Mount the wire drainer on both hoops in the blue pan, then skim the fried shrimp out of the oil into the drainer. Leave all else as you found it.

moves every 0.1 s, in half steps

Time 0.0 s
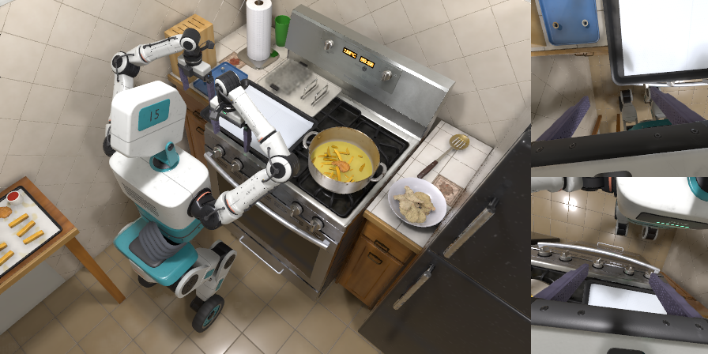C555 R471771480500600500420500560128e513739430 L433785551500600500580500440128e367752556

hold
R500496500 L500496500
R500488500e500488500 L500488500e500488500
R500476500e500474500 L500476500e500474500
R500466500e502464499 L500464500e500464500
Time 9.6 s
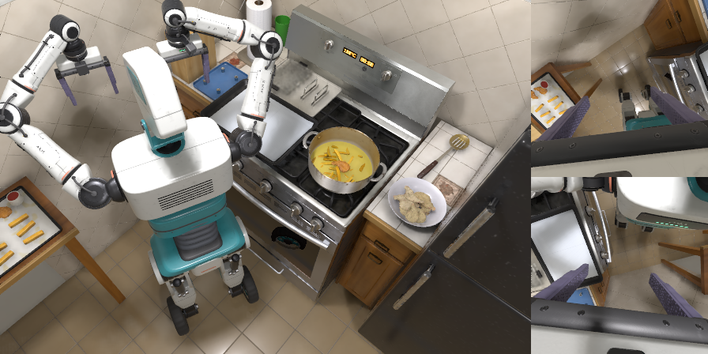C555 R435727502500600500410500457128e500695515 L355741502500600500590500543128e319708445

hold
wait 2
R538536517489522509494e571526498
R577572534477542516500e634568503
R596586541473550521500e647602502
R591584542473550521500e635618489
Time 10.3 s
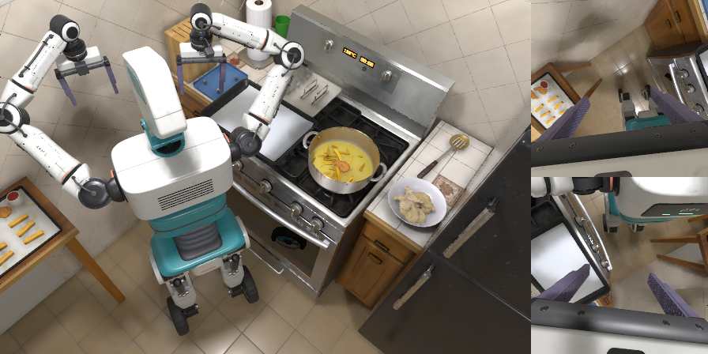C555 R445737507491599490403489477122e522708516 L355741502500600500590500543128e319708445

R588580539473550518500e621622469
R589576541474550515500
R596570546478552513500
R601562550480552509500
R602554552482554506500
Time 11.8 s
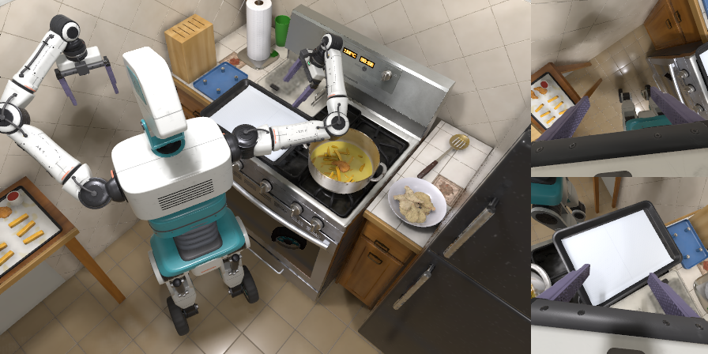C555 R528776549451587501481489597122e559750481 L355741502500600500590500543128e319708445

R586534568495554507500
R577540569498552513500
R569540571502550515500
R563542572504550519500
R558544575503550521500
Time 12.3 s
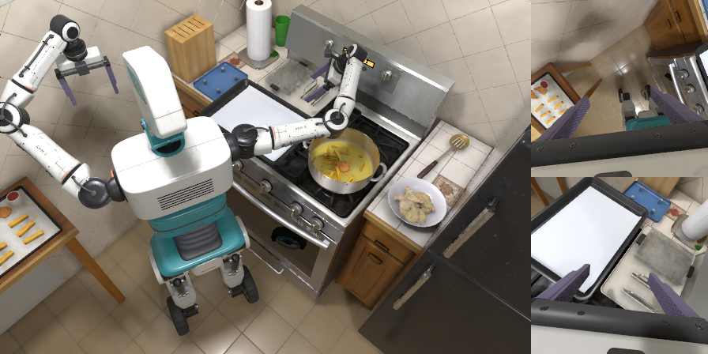C555 R549787567445581523530493595122e559749483 L355741502500600500590500543128e319708445

R558544575503550521500
R556544576504548523500
R554540573505546520500
R534524547504530511500
R511508519
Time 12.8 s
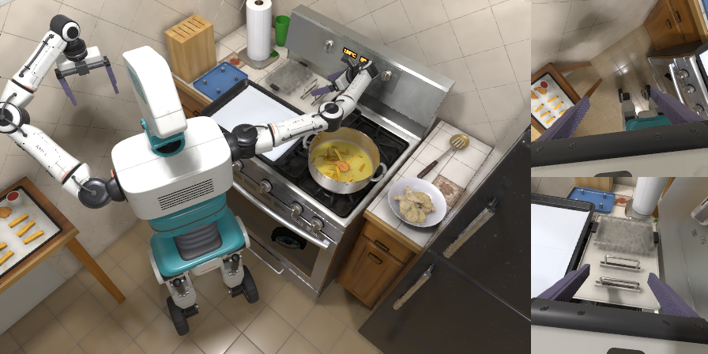C555 R562797584445570545564501577122e556750492 L355741502500600500590500543128e319708445

R500498507
hold
hold
hold
hold
hold
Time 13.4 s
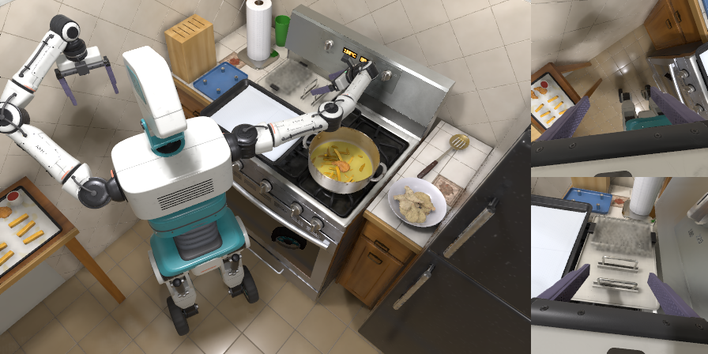C555 R563798585446569547566500576122e556750492 L355741502500600500590500543128e319708445

R498500501
hold
hold
hold
R498530501
R498556501
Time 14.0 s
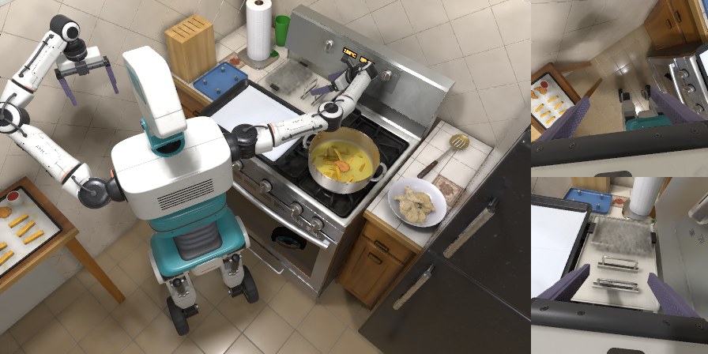C555 R562800585446569547565500576122e556750492 L355741502500600500590500543128e319708445

R500558500500502500500
R500542500
R502522499
hold
R500502500
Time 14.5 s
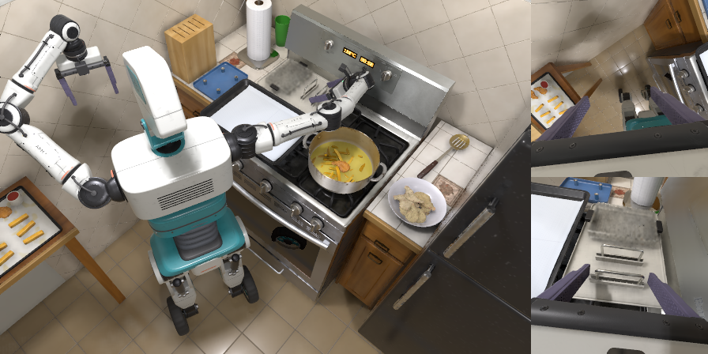C555 R562809585446569548566500575122e555750493 L355741502500600500590500543128e319708445

R500500500500500500460
R500500500500500500460
R500500500500500500460
hold
hold
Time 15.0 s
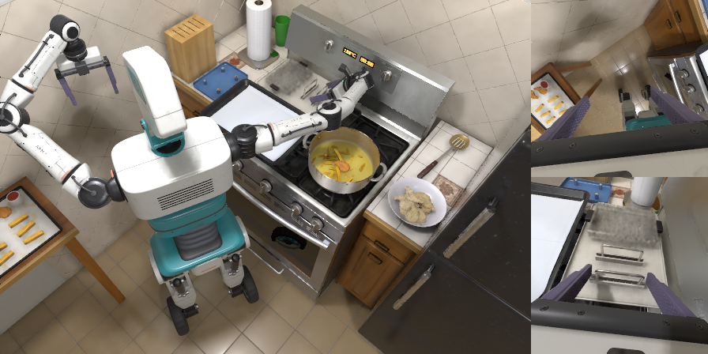C555 R562809585446569548566500575103e555750493 L355741502500600500590500543128e319708445

R500500500500500500460
R500500500500500500490
R500500500500500500490
R500500500500500500490
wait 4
R500458500
R497418502
R483412507500508500500e511498471
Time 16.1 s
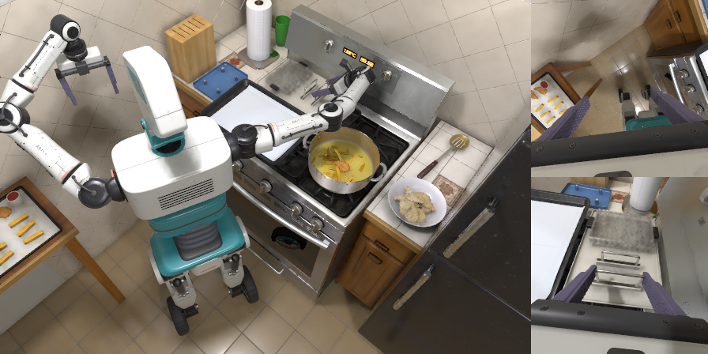C555 R562803585446570548566500575095e556749491 L355741502500600500590500543128e319708445

R466430517500518500500e516502456
R450458529500530500500e516502444
R434482538501538502500e514498445
R426494541501542502500
R424498540501544502500
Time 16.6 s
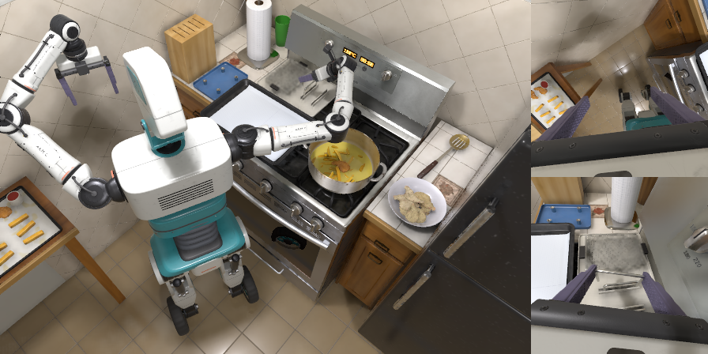C555 R548791593463570561585500553095e560749478 L355741502500600500590500543128e319708446

R420500542501544502500
R419502540501544502500
R421504539501542502500
R423504538500542500500
R417508541498546501500
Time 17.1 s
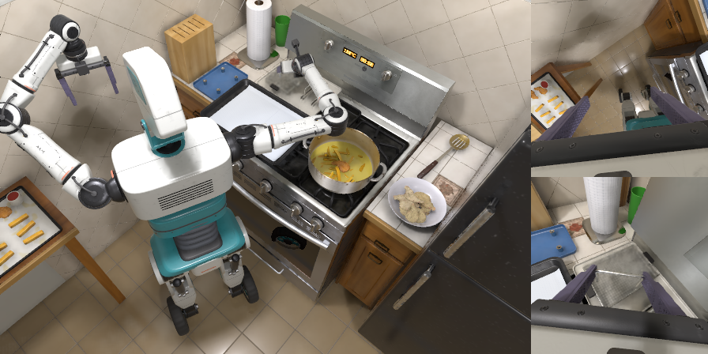C555 R526791604490570571599499515095e558745485 L355741502500600500590500543128e319708446

R412512547501552502500
R406516553503554501500
R401518553502552499500
R397518550502550499500
R394518548502546499500e371532619
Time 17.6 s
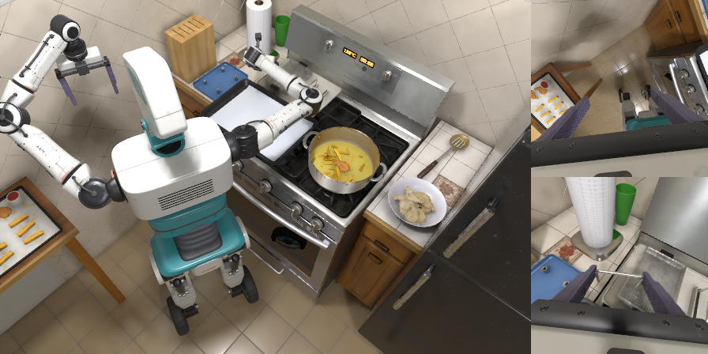C555 R499796617523570568595500468095e537756519 L355741502500600500590500543128e319708446

R391518547502538499500
R390514546502532499500
R393516544500528500500
R395516543500524500500
R406518537502520499500e355484525
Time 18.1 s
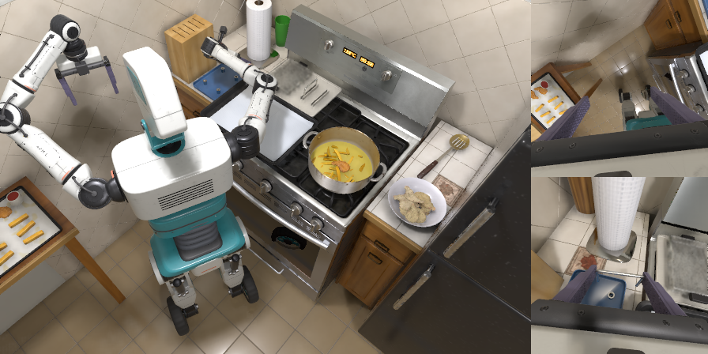C555 R469800628543570557580499440095e495760539 L355741502500600500590500543128e319708446

R427526529503514501500e380478512
R457532521503508501500
R484544512501504502500
R500542504
R503522501
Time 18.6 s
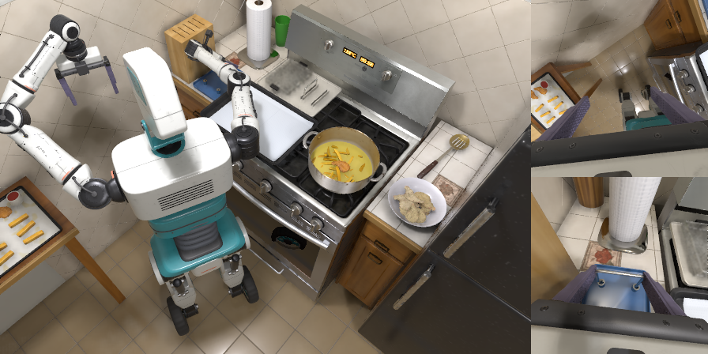C555 R458809633548569554575500434095e475759539 L355741502500600500590500543128e319708446

R503506501
hold
hold
hold
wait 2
R502500499
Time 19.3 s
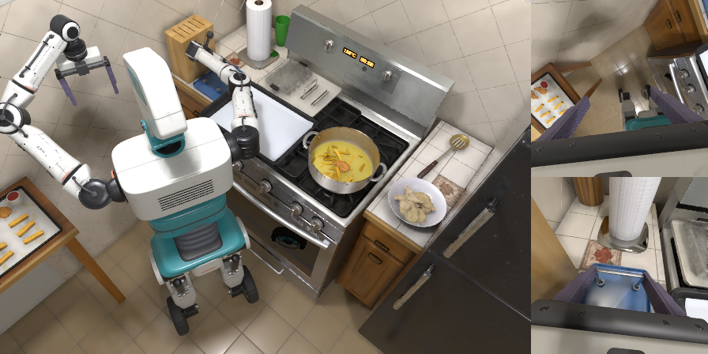C555 R459810633547569554575500434095e476760539 L355741502500600500590500543128e319708446

hold
hold
hold
R503510501501500497500
R505518501502500496500
R504522500
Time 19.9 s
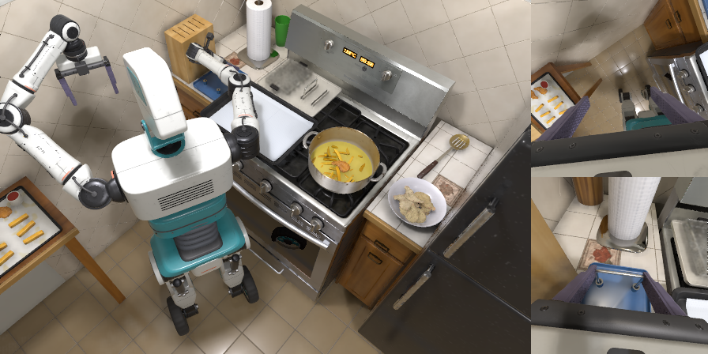C555 R459813633548568555575500434095e476761539 L355741502500600500590500543128e319708446

R503522498
R502522499
R500522500
R498522501e492504498
R500522500e493500500
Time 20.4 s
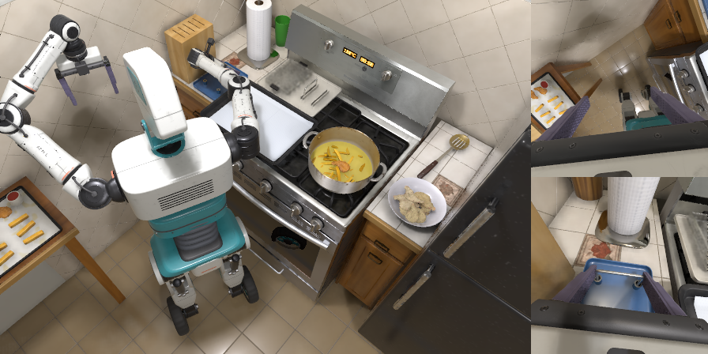C555 R460819633548568555575500434095e475763539 L355741502500600500590500543128e319708446

hold
R499510498
hold
hold
R501502502500500500500
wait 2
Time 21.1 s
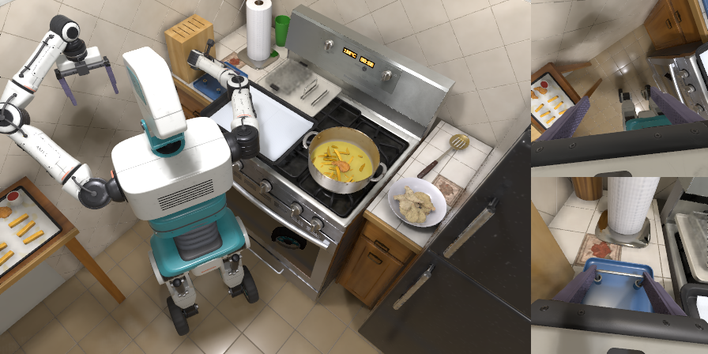C555 R460819633549567556575500434095e475763539 L355741502500600500590500543128e319708445

R500502500
R500500500
hold
hold
hold
hold
R500500500500500500525
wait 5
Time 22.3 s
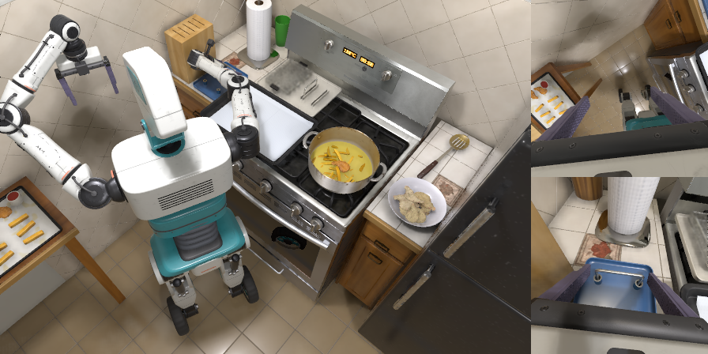C555 R460819633549567556575500434120e475763539 L355741502500600500590500543128e319708446

R502476499498500501500
R503430498498498501500
R518418494501492502500
R542450485501480502500
R560480479500472500500
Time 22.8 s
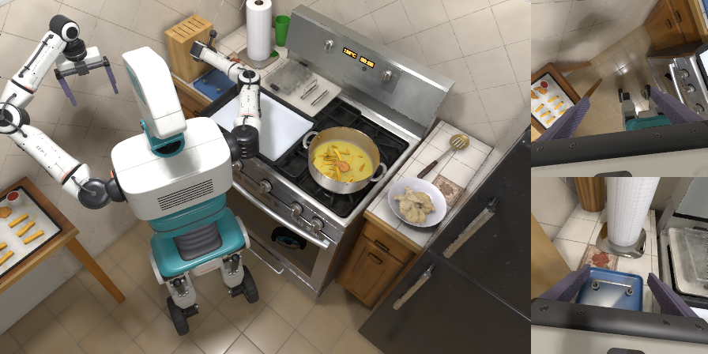C555 R464806631544568559580501440120e489757540 L355741502500600500590500543128e319708445

R574488476500466500500
R588492468500458500500
R601494462500450500500
R607494456500446500500
R608494455500446500500
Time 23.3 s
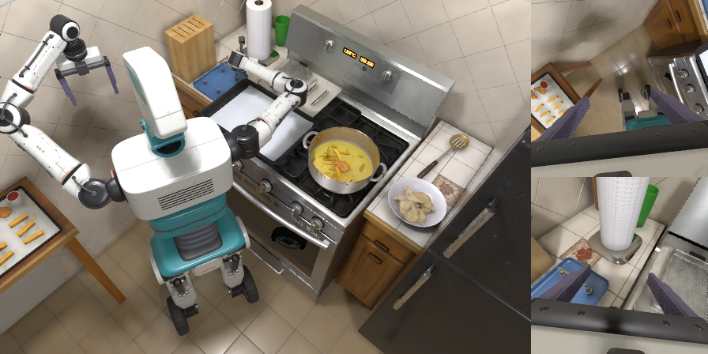C555 R488803623516567573597501477120e532754523 L355741502500600500590500543128e319708446

R607494454500446500500
R601494455501448502500
R588492460501454502500
R578494466500462500500
R571494468502464499500
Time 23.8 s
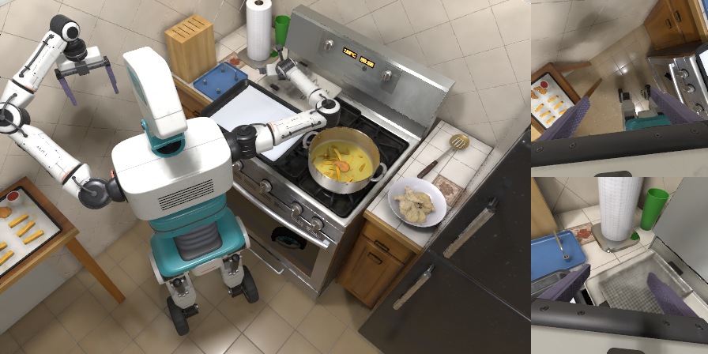C555 R512801613485566574598501519120e555749494 L355741502500600500590500543128e319708445

R570494469502464499500
R570496469500466500500e514502464
R569496467500464500500e509510479
R574494464500460500500e506512490
R579494461502458499500e498510508
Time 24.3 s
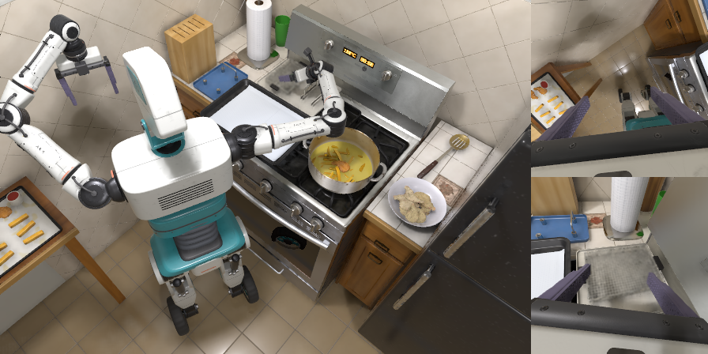C555 R534800603460566564585501553120e558749485 L355741502500600500590500543128e319708445

R574494464503460501500e492508526
R568494465503464501500
R557494471502470499500
R532498484499484498500
hold
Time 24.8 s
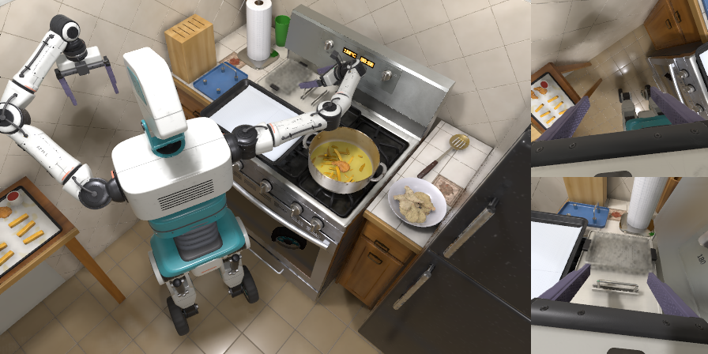C555 R551798595442564551566500575120e555751494 L355741502500600500590500543128e319708446

R498502501499500498500
hold
R503508501500500500503
R503534501
R501554502
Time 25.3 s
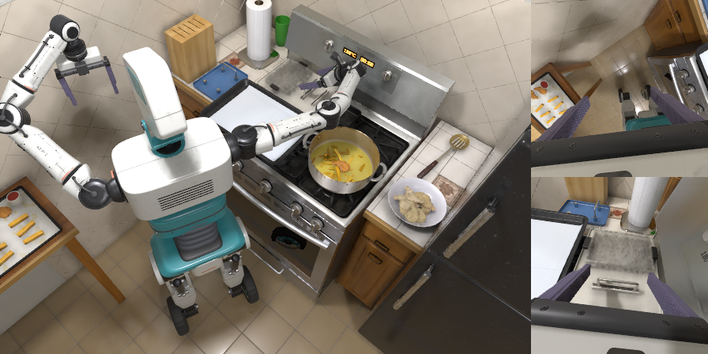C555 R551800595442564550566500575120e554751495 L355741502500600500590500543128e319708446

R500552500
R500538500
R500520500
hold
hold
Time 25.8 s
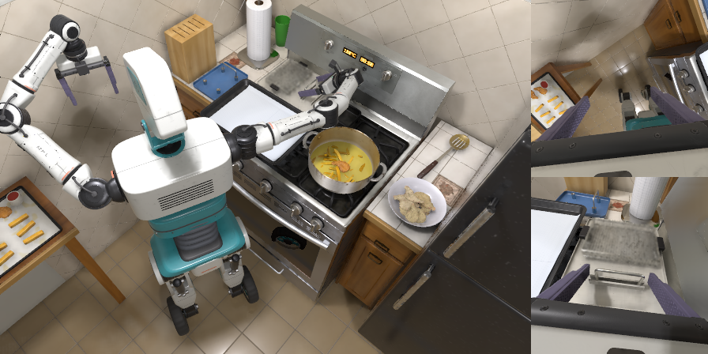C555 R551810595442564550566500575123e553751497 L355741502500600500590500543128e319708446

R500498500500500500460
R500498500500500500460
R502500499500500500460
hold
R500500500500500500460
R500500500500500500490
R500500500500500500490
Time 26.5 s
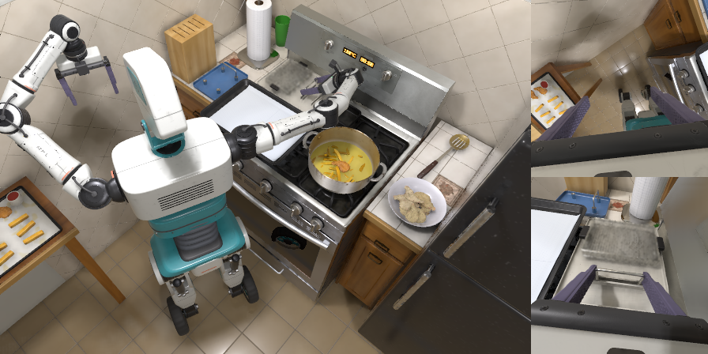C555 R551810595442564550566500575095e553751497 L355741502500600500590500543128e319708446

R500500500500500500490
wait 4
R498458501
R492422502500502500500
R469430506500512500500
R447458512500524500500
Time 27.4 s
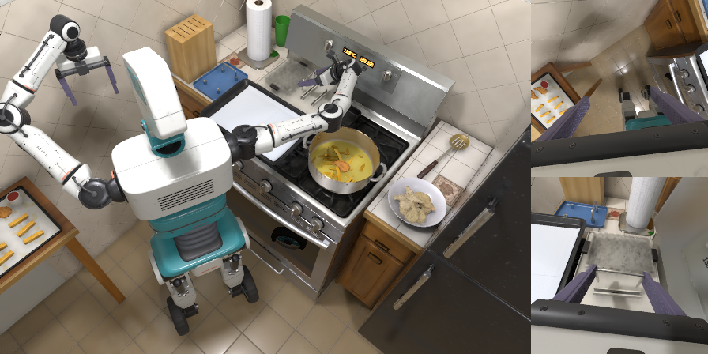C555 R546797596446565554571500571095e556750491 L355741502500600500590500543128e319708446

R429476518500532500500e520500435 Le498500501
R416490519500538500500
R410496520501540502500
R415500517501536502500
R423500515501532502500
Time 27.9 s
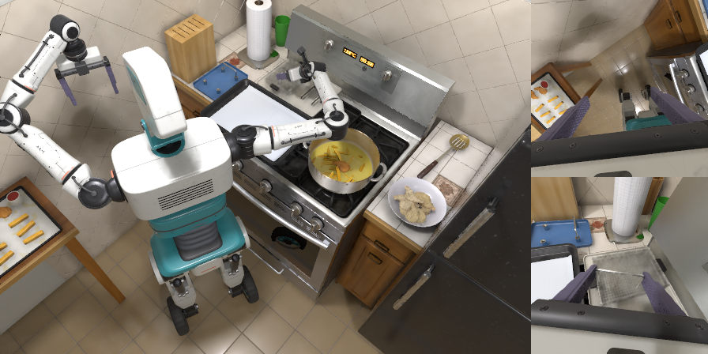C555 R525795601468565569591499542095e559747480 L355741502500600500590500543128e319708446

R425500514501530502500
R423502515501530502500
R421504516499530503500
R419506515499530503500
R408508517500534500500
